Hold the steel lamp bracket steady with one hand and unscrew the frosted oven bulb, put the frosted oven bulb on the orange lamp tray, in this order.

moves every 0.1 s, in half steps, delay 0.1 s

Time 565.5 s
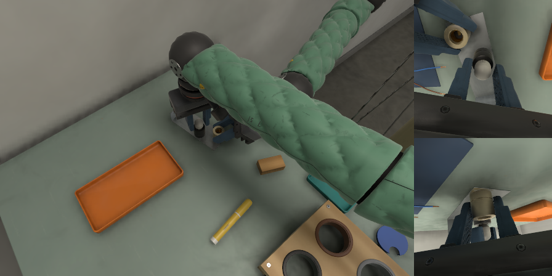C559 R504644339432573502498500400029e617610440 L494637342500600500404500471030e586562257

L502496501500616500500
L503496503500616500500
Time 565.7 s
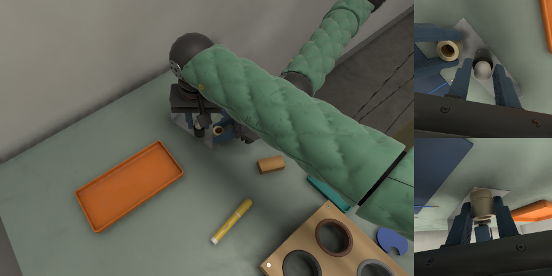C559 R504644339432573502498500400029e617610440 L494637342500600501401500512030e583557256

L503496503500616500500
L501496503500616500500e476468506
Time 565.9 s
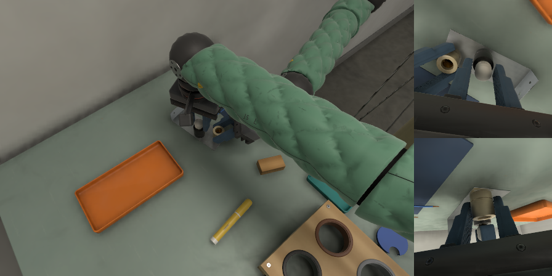C559 R504644339432573502498500400029e617610440 L494637342500600500419500559030e581553255

L501496503500618500500
L502496501500618500500
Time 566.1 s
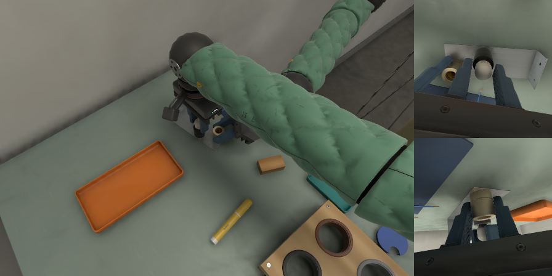C559 R504644339432573502498500400029e617610440 L494638342500600500441500581030e580551254

L504496501502618501500
L502496501502610501500e480472507
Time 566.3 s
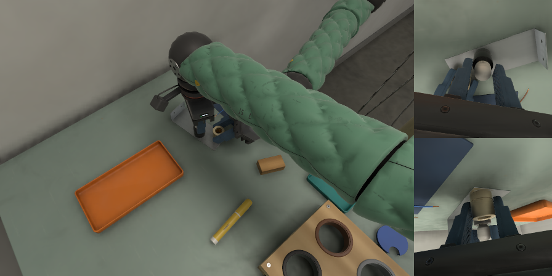C559 R504644339432573502498500400029e617610440 L494637342501600500479500598030e578548254

L501496503500572500500
hold
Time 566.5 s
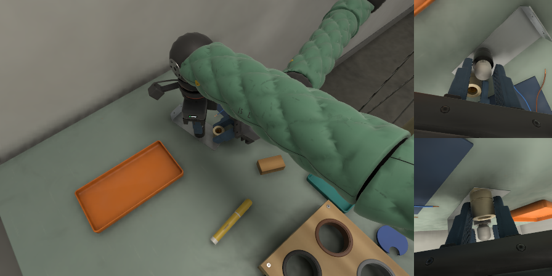C559 R504644339432573502498500400029e617610440 L494637342500600501520499598030e576544253

L503498503500504500500
L502496501500500500485
